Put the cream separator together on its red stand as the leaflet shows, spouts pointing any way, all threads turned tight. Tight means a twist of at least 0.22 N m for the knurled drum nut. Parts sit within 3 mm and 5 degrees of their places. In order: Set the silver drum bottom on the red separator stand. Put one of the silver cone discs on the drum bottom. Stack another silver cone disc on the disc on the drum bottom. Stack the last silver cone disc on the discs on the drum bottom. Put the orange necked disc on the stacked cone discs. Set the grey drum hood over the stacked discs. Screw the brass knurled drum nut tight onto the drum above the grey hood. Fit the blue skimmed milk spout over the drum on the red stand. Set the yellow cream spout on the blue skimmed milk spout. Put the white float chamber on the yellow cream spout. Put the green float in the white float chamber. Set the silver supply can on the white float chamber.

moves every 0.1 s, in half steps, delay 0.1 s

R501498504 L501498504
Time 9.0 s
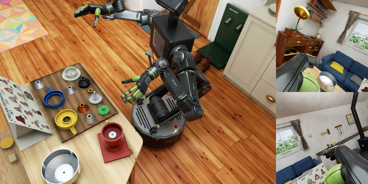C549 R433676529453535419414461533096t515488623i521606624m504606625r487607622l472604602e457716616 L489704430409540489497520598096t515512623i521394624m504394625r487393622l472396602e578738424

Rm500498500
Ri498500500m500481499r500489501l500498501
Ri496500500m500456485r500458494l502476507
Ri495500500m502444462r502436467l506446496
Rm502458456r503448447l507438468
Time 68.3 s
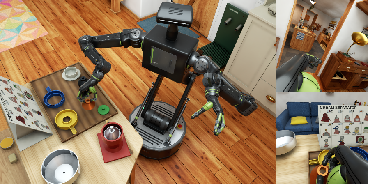C549 R440752445508584446401500485014t517526607i518566608m507545563r490542556l478542551e427727537 L576704384436540434436520574096t515512623i521394624m504394625r487393622l472396602e651737434

R564452426500494500500e521484393
R565462423498496501500e530486394
R567470423498496501500e535484401
R568482420500494500500
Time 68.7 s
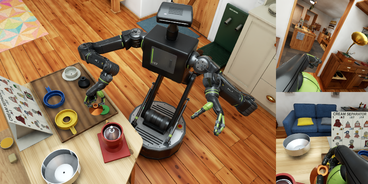C549 R453743430509584446402500482014t517526607i518566608m507545563r490542556l478542551e430725520 L576704384436540434436520574096t515512623i521394624m504394625r487393622l472396602e651737434

R568494420
R565506423498496501500
R558520433498496501500
R538536455497496499500e532512462
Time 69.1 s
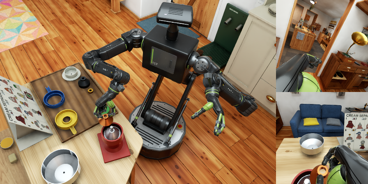C549 R467742412511584447402500479014t517526607i518566608m507545563r490542556l478542551e441723500 L577704384436540434436520574096t515512623i521394624m504394625r487393622l472396602e651737434

R518542480
R505528496
hold
hold
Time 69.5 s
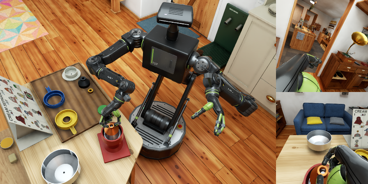C549 R473750405512584447403500477014t517526607i518566608m507545563r490542556l478542551e445726495 L577704384436540434436520574096t515512623i521394624m504394625r487393622l472396602e651737434

hold
hold
hold
R498498505
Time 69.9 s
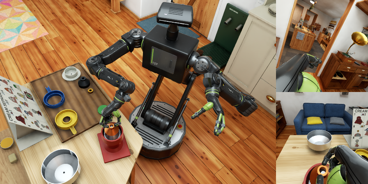C549 R473750405512584447403500477014t517526607i518566608m507545563r490542556l478542551e445727495 L577704384436540434436520574096t515512623i521394624m504394625r487393622l472396602e651737434

R496498506
hold
hold
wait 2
R500498504497500499500
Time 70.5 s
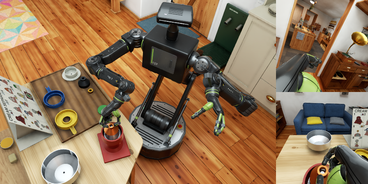C549 R473750405512584447403500477014t517526607i518566608m507545563r490542556l478542551e445727495 L577704384436540434436520574096t515512623i521394624m504394625r487393622l472396602e651737434

R500498504495500498500
R500498504495500498500
R501500504497500497500
R501504504497500497500
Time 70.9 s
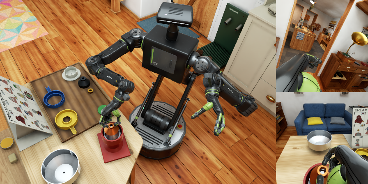C549 R473750406514582444403500477014t517526607i518566608m507545563r490542556l478542551e445728496 L577704384436540434436520574096t515512623i521394624m504394625r487393622l472396602e651737434

R499508503
R499514503
R499526503
R499534503
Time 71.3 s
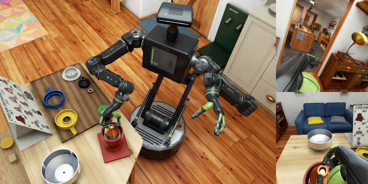C549 R473754406514581443403501477014t517526607i518566608m507545563r490542556l478542551e444730497 L577704384436540434436520574096t515512623i521394624m504394625r487393622l472396602e651737434

R499528503
R499516503
R499506503
hold
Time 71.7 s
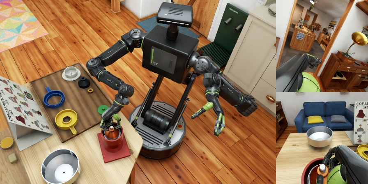C549 R473759405514581443403501477014t517526607i518566608m507545563r490542556l478542551e444733498 L577704384436540434436520574096t515512623i521394624m504394625r487393622l472396602e651737434

hold
R499500503500498500500t500503498i501495498
R499500503500496500500t499500500i500499500
Rt500498500i500502500
R499496503t499495500i499504500
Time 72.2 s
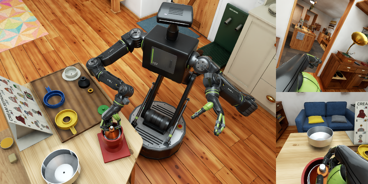C549 R473759406515581444403501476014t518526607i518566608m507545563r490542556l478542551e444733498 L577704384436540434436520574096t515512623i521394624m504394625r487393622l472396602e651737434

R499480503500502500500t498492500i499510499m500499503r500499502l500499501e499484496
R501462502498504501500t498492500m500500506r500498506l501497503
R501450504t499497499i499505499m500498507r500499505l501498505
R501450504m500500506r500499503
